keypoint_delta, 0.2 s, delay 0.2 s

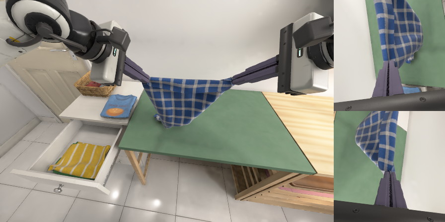R 213 190 321, -25 71 66, 10 -66 75, 2. L -74 211 364, 39 73 56, -11 64 -76, 2. Base. Head 0 45. Camera 1341, 0 71 71, 100 0 0

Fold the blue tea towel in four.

R498475486502484520501487511 L495472486508480520507484511 B500500500 E500500
